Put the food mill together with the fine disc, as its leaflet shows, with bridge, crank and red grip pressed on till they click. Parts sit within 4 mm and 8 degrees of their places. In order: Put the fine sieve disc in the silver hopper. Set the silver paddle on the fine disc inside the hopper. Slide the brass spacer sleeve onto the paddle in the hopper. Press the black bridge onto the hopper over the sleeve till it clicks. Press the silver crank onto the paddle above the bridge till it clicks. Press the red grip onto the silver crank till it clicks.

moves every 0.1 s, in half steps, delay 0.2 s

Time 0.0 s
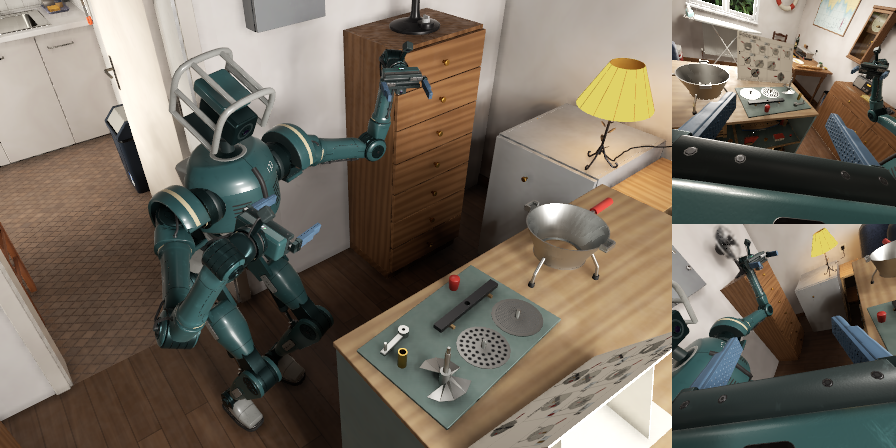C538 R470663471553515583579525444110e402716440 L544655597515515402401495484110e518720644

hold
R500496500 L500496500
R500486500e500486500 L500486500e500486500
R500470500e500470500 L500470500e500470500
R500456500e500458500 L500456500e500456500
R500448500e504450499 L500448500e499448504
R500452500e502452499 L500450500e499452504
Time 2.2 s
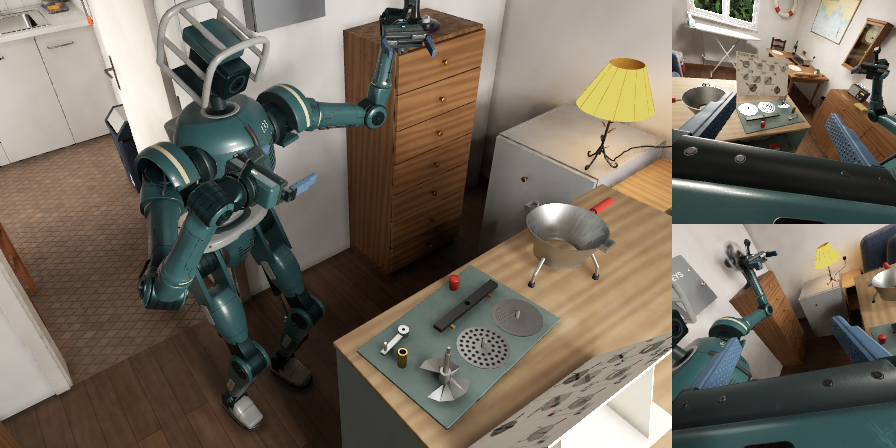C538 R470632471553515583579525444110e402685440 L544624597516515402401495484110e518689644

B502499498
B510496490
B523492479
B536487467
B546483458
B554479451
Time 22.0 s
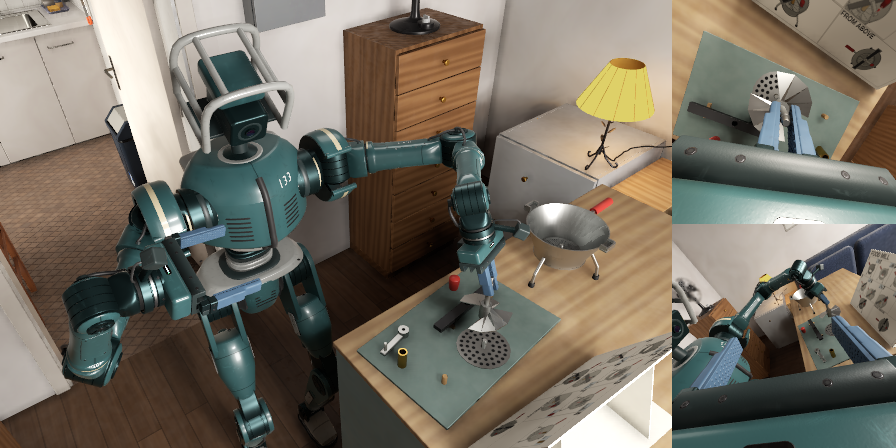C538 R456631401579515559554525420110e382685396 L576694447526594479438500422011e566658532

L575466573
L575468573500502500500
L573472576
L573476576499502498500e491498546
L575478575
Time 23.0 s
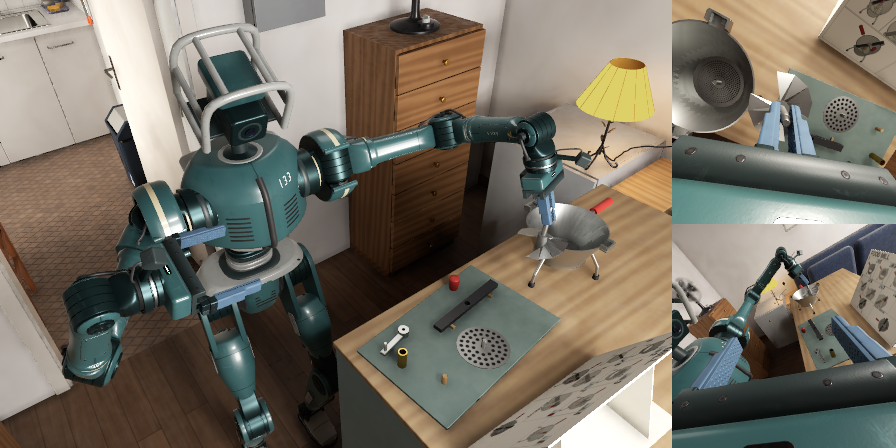C538 R456631401579515559554525420110e382685396 L615681487525594478435500424011e563660555

L575516575
L571534570
L562550563
L546564545502502499500
L529568528
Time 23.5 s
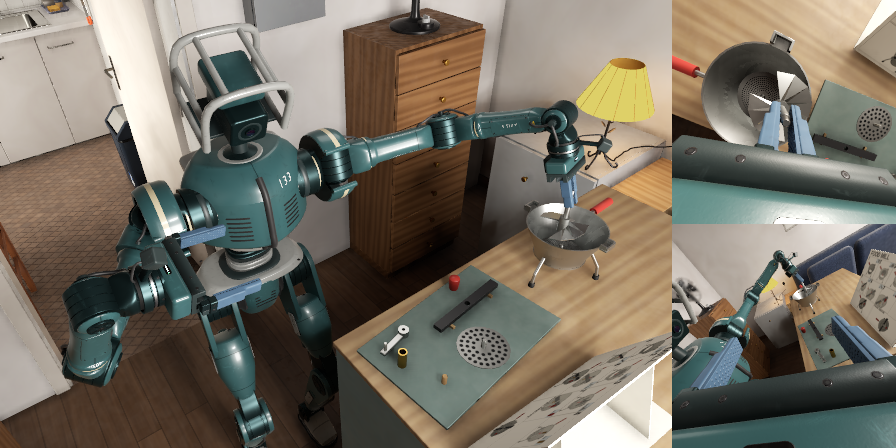C538 R456631401579515559554525420110e382685396 L634688506526594478435500424011e562662558

L513556512
L503540503
L499520498
hold
hold
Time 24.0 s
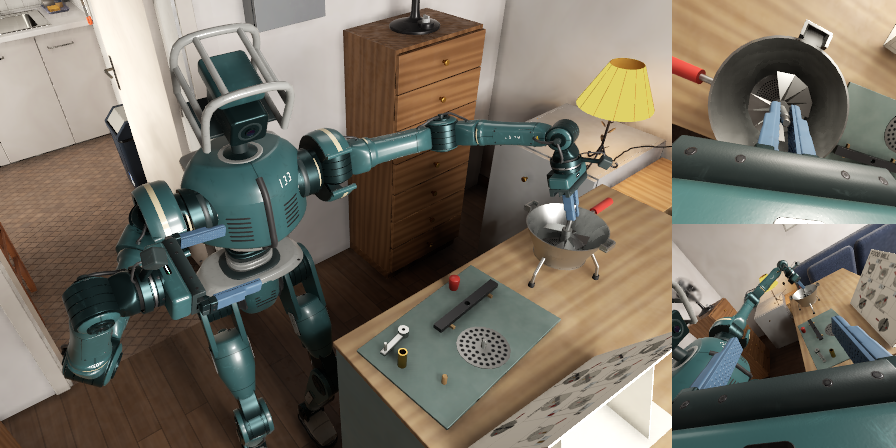C538 R456631401579515559554525420110e382685396 L638701509526594478434501425011e561665560

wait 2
L498502501
L497508503
L497514503501500502500
L498516501
L500522500
L500526500
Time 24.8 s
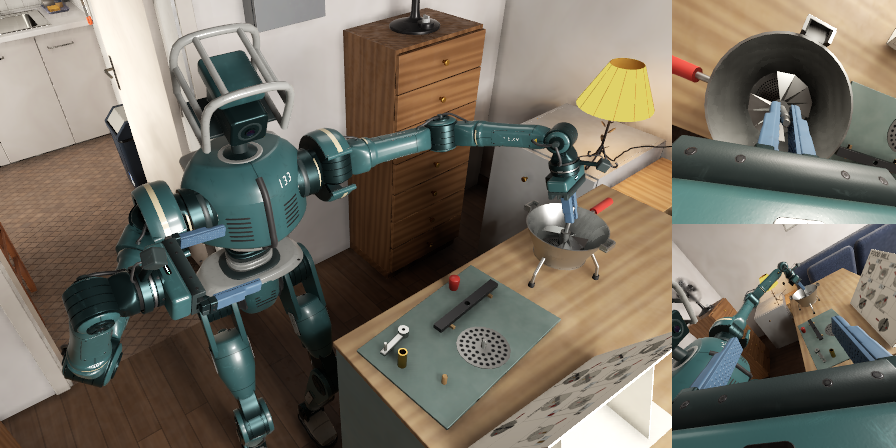C538 R456631401579515559554525420110e382685396 L638704510525594479434500425011e561665560

L499524503
L498518501
L498510501
hold
hold
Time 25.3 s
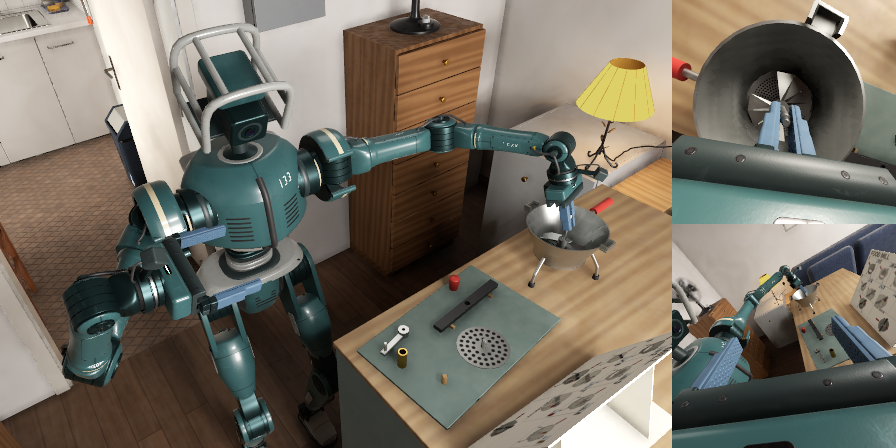C538 R456631401579515559554525420110e382685396 L638709510525594478434500425011e561666562

L500500500500500500515
hold
hold
hold
hold
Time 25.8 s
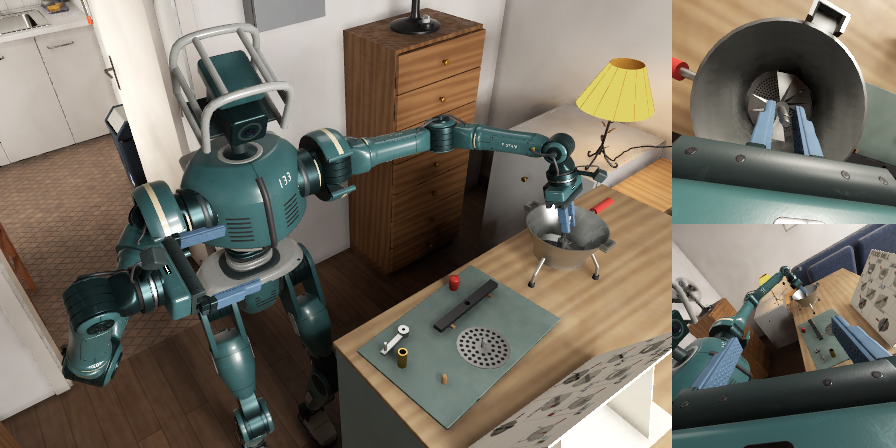C538 R456631401579515559554525420110e382685396 L638709510525594478434500425026e561666562

hold
L500476500
L500452500500500500519
L497434497
L489434493
L464448477500502500500
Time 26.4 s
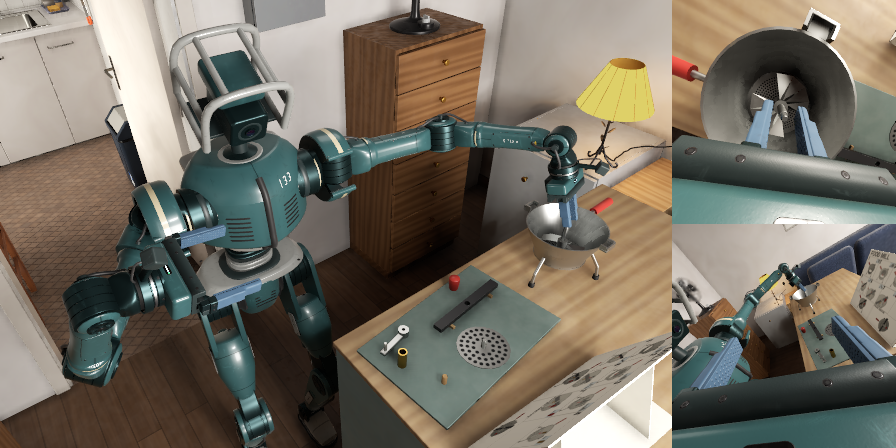C538 R456631401579515559554525420110e382685396 L637701510525594478434500425037e561665560

L438468456500504500500
L419488444500506500500
L412500438500510500500
L410510436500512500500
L409514435500512500500
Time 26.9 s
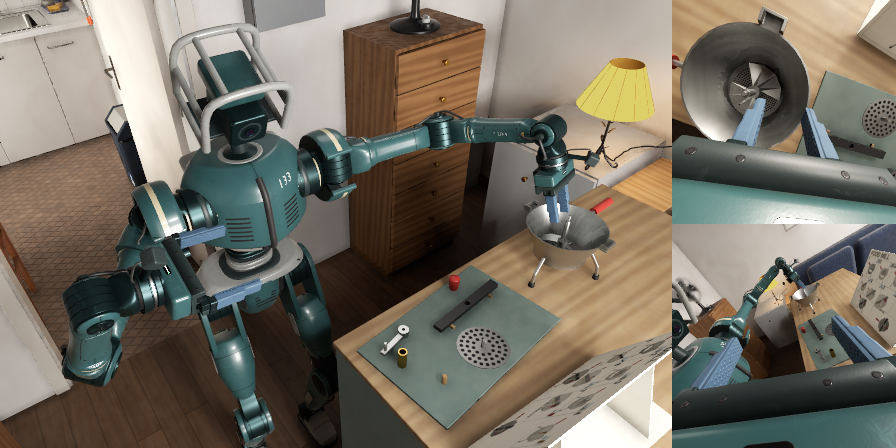C538 R456631401579515559554525420110e382685396 L619693497524594477429501429045e560665564

L407518435500512500500
L409520435498512501500
L410522436499512503500e504496488
L410522436501512502500e508492480
L409524435500512500500e510492475
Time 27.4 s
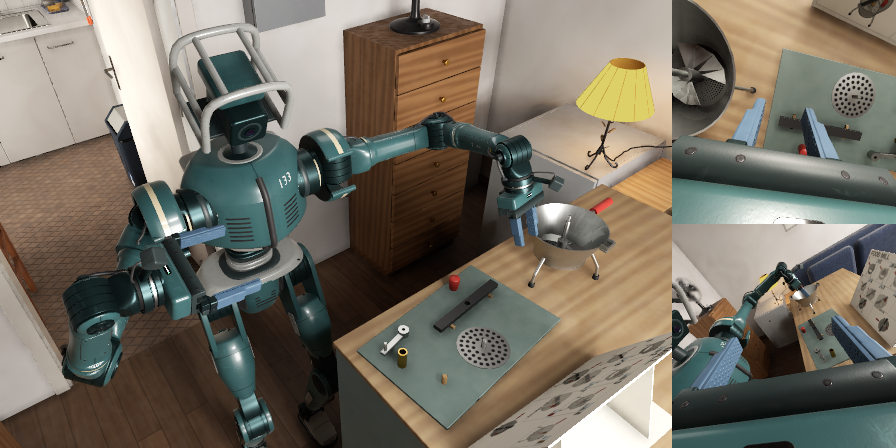C538 R456631401579515559554525420110e381685396 L595698480522594474422501437045e560665564

L410526436500512500500e510494469
L410526438498512501500e512496462
L412526438498512501500e514492455
L412528436500512500500e517496445
L410530436500512500500e516496437
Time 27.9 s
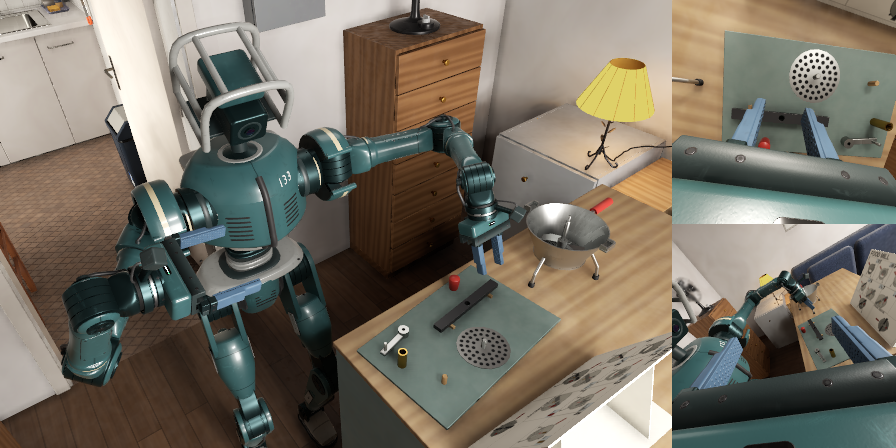C538 R456632401579515559554525420110e381685396 L573705465520594472417501445045e563664555

L410532438501512502500e514496431
L413532440499512503500
L412534438498512501500
L412536438500512500500
L413538440500510500500
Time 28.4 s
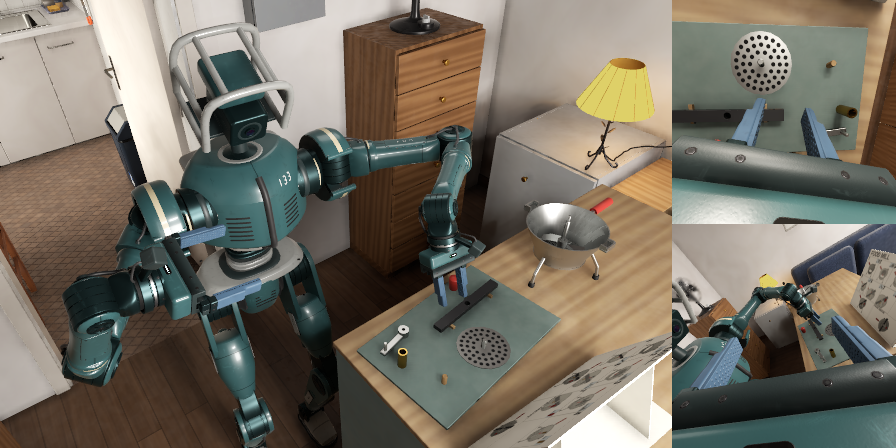C538 R456631401579515559554525420110e381685396 L548714447516594470411501455045e566663536

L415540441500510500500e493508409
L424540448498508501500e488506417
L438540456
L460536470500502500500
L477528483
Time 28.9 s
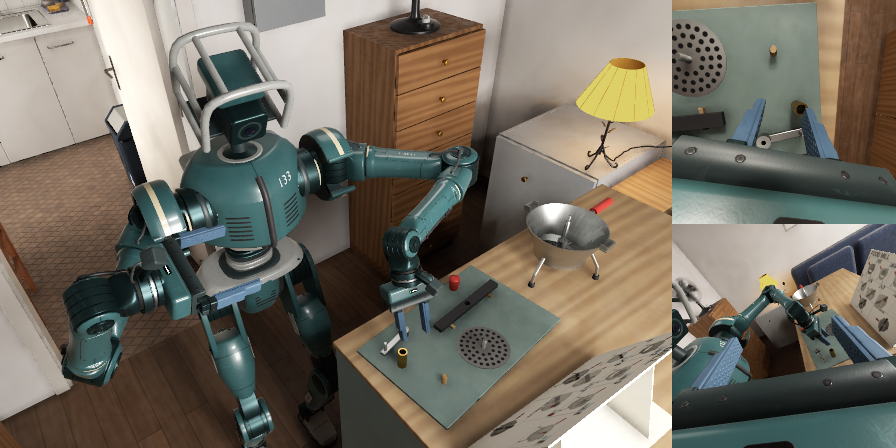C538 R456632401579515559554525420110e381685396 L529724434514594469408501461045e564665513

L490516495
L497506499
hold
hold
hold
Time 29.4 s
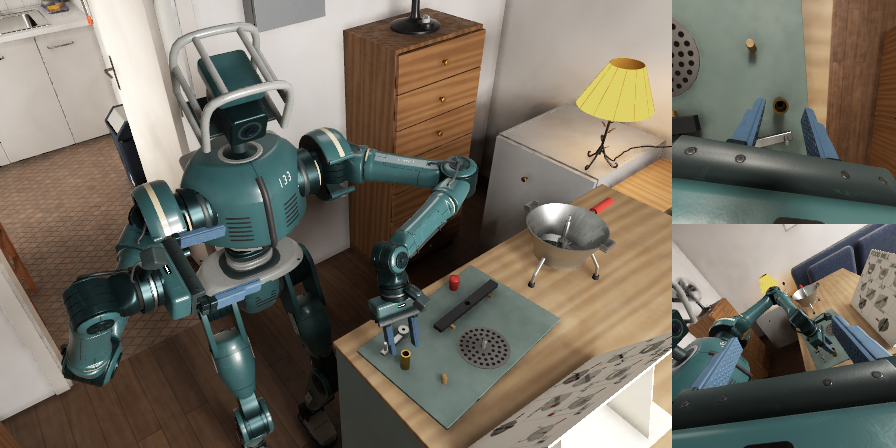C538 R456631401579515559554525420110e381685396 L526728432514594469408501461045e563667509

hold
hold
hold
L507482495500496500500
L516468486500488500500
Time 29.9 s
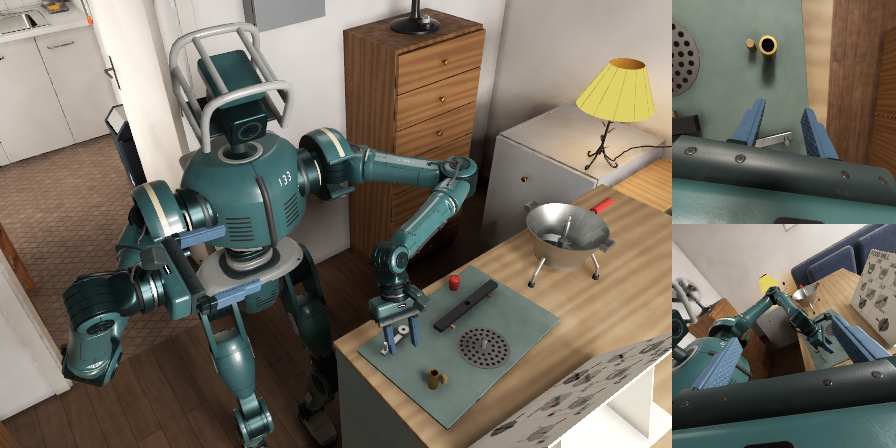C538 R456631401579515559554525420110e381685396 L526728432514594469408501461045e563667509

L535470466498480501500
L551486452500474500500
L557504450500472500500
L549518457500476500500
L532524472500484500500
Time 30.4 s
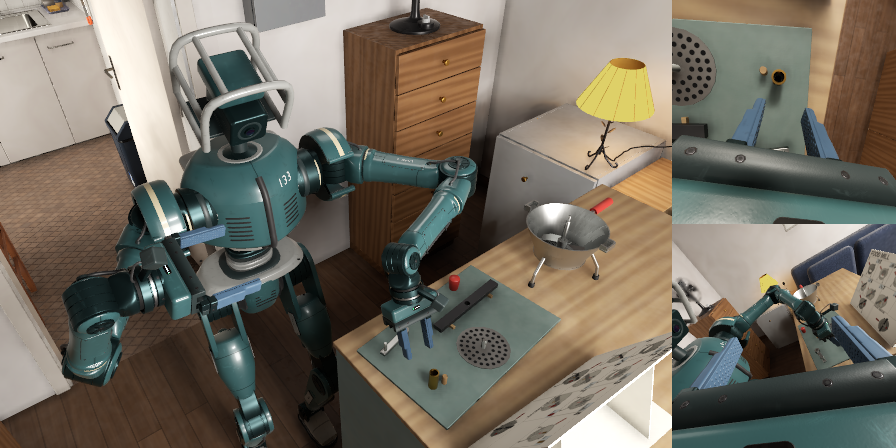C538 R456632401579515559554525420110e381685396 L537724422520594472418501443045e562666504

L518524485
L506516494
hold
hold
hold
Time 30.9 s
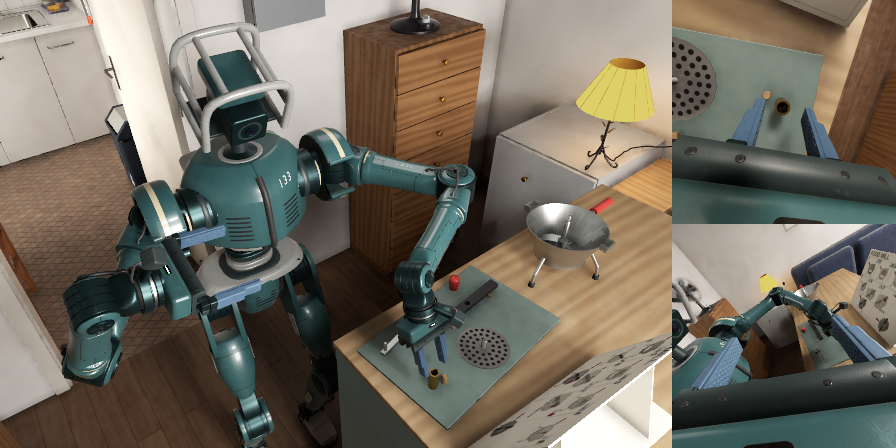C538 R456631401579515559554525420110e381685396 L541727419521594473421501439045e560668502

L504520499
L505538496497498499500
L505546496e499512498
L501538497500500500500e499508498
L499520498
hold
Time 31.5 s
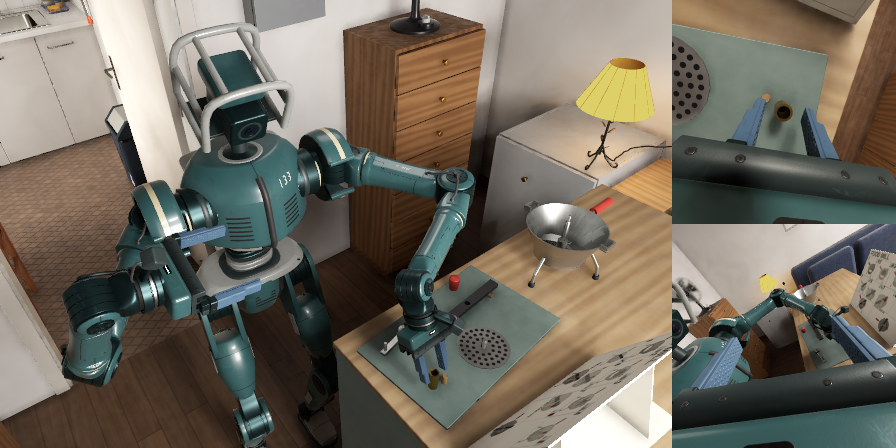C538 R456632401579515559554525420110e382685396 L542736418522594473421501439045e560671501

hold
L500500500500500500460
L500500500500500500460
L500500500500500500460
hold
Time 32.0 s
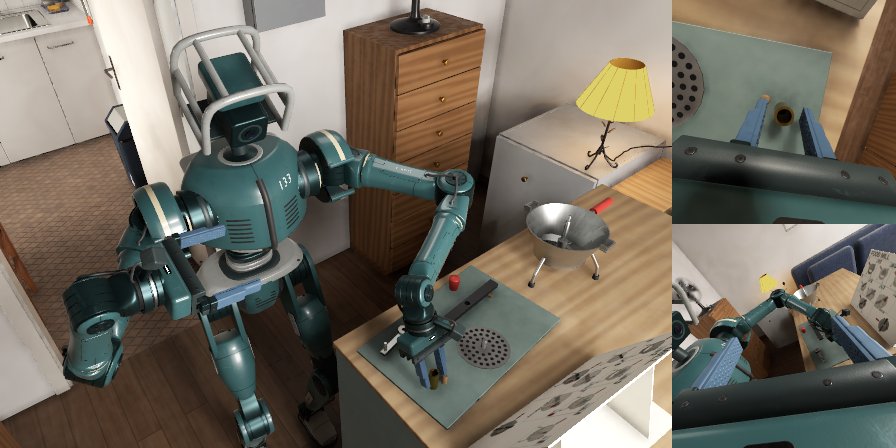C538 R456631401579515559554525420110e382685396 L542736418522594473421501439027e560671501

hold
hold
L500498500
L500484500
L500468500
L500462500
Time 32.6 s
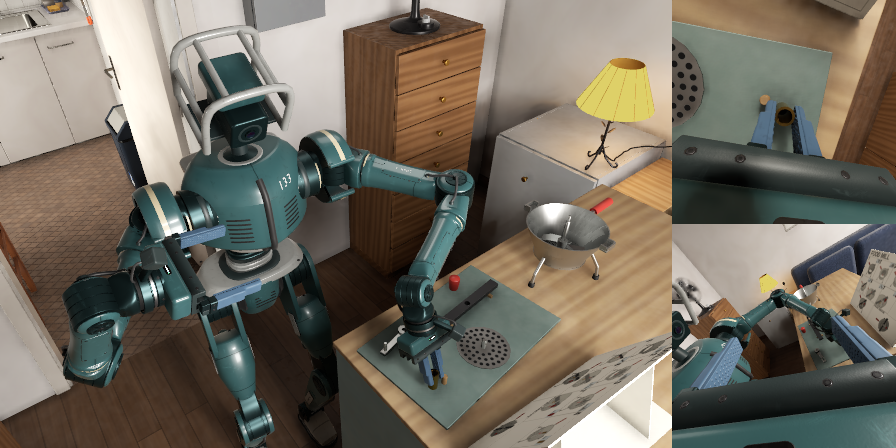C538 R456631401579515559554525420110e382685396 L542736418522594473421501439020e560671501

L501468502
L500480500
hold
hold
hold
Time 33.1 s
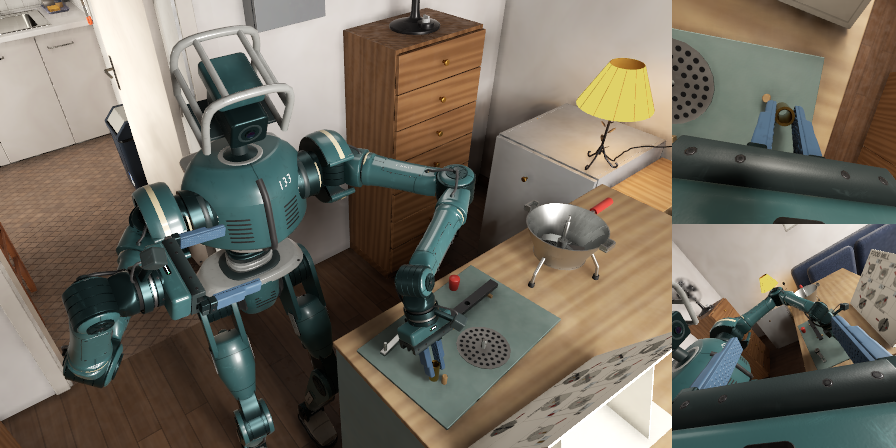C538 R456631401579515559554525420110e382685396 L541729419522594473421501439020e560668501

L513484512
L531466527500498500500
L551454548500492500500
L564452562500486500500
L576452571500482500500
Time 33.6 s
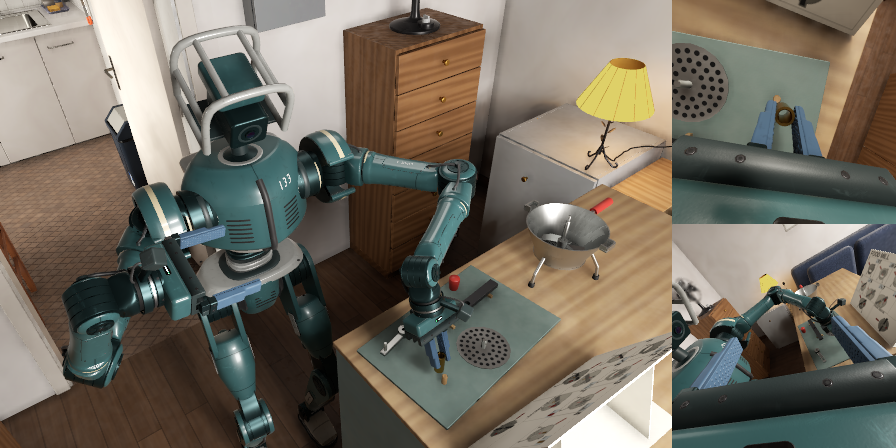C538 R456631401579515559554525420110e382685396 L549722426523594474423501436020e563666508

L579456574500480500500
L580458576500478500500
L580460578500478500500e505484579
L580462578502478499500e501486574
L582462577502478499500
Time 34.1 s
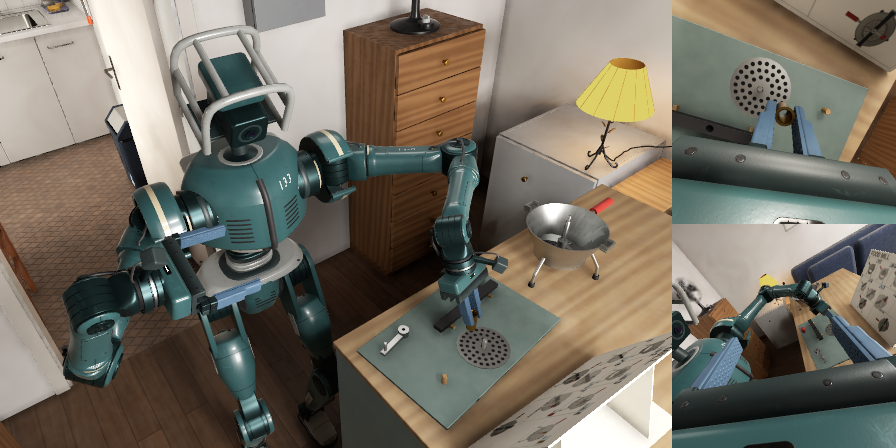C538 R456631401579515559554525420110e382685396 L568712443527594477435500424020e566663530

L582464575500480500500
L582464577500478500500
L580466578500478500500
L580466578500478500500
L580468578502480499500
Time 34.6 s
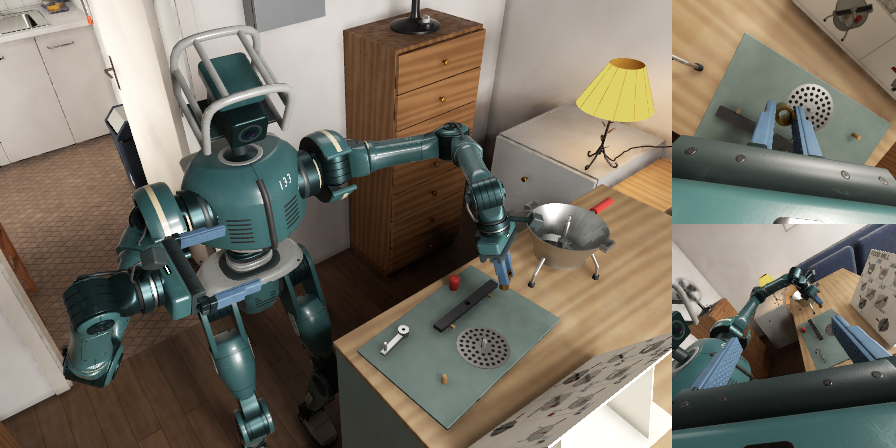C538 R456631401579515559554525420110e382685396 L591701466530594484453500412020e565663547

L580468578502480499500
L582470577500478500500
L583472579499478498500
L581472580499478498500
L581474580502480499500
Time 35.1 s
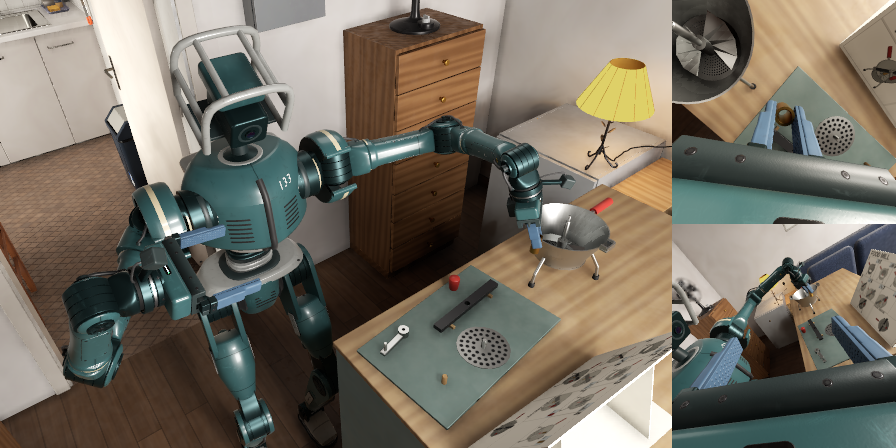C538 R456631401579515559554525420110e382685396 L611694484533594489469500405020e563664556

L582476577502480499500
L580482576500482500500
L573488570499486498500e499490498
L560494557499492498500
L540506537501496497500
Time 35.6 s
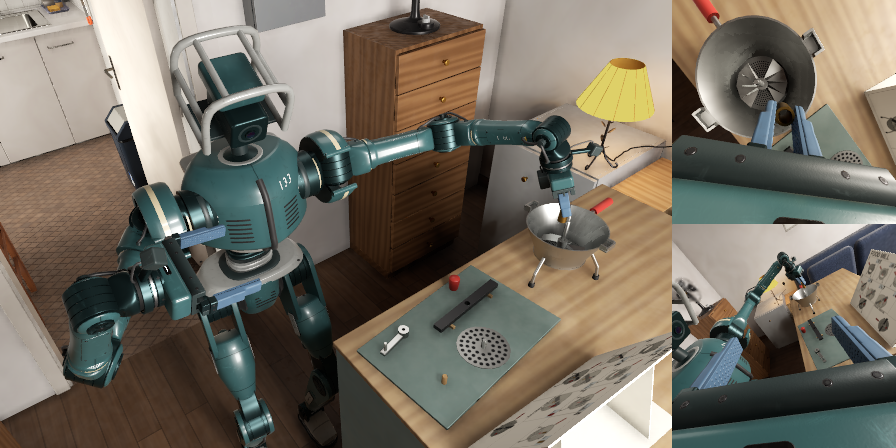C538 R456631401579515559554525420110e382685396 L632689505534594495485500401020e562663556

L521518518502498499500
L509514507
hold
L500500500
hold
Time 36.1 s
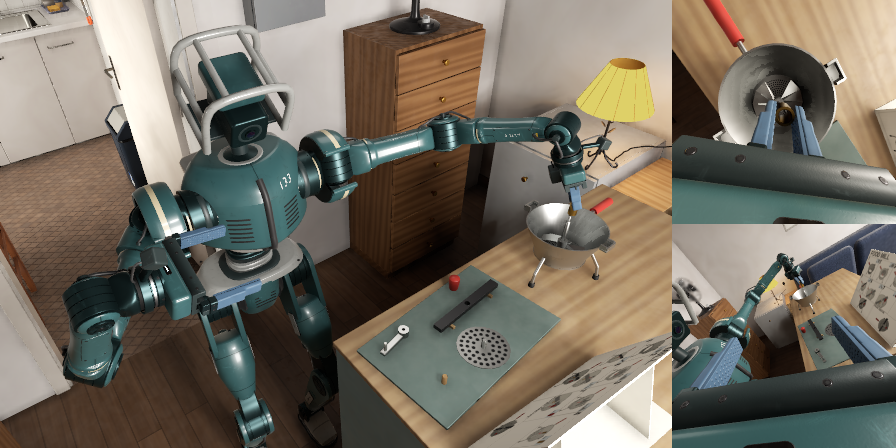C538 R456631401579515559554525420110e382685396 L638691510534594496487501401020e562662556

hold
L498504501
L496508501
L496514501
L498518501
L500528500
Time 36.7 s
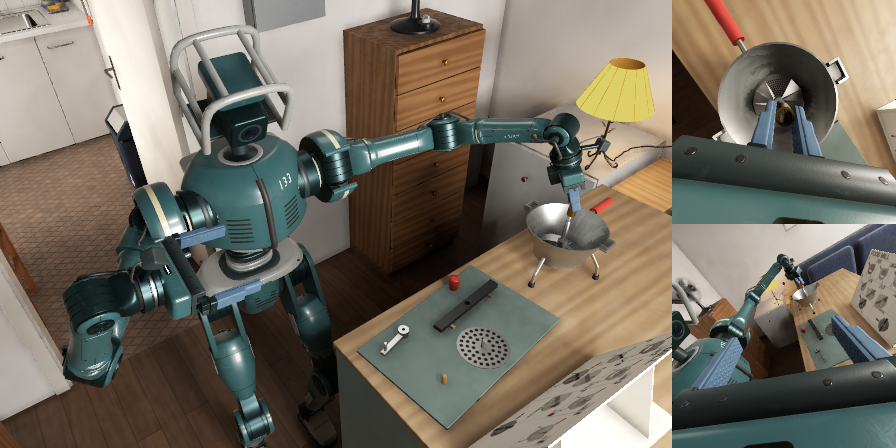C538 R456631401579515559554525420110e382685396 L638693510534594496487501401020e562663557

L500538500
L500546500
L500550500
L500552500499500498500
L500550500
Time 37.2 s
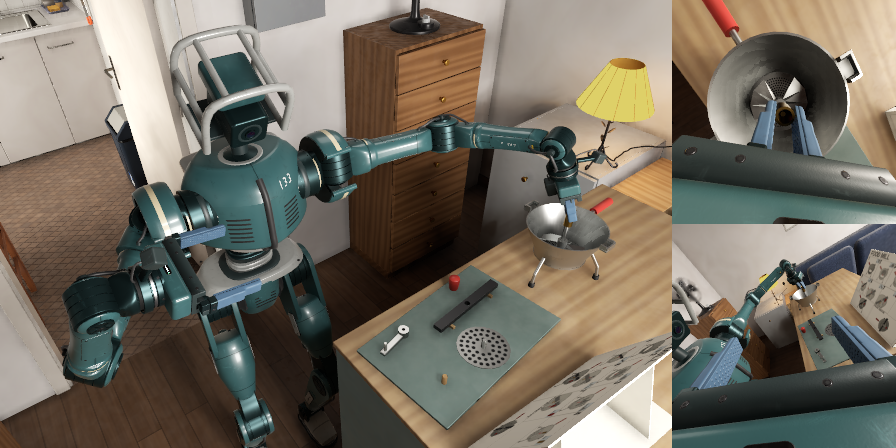C538 R456631401579515559554525420110e382685396 L638704510534594496487501401020e562665559

L500540500
L500532500
L500518500
hold
hold
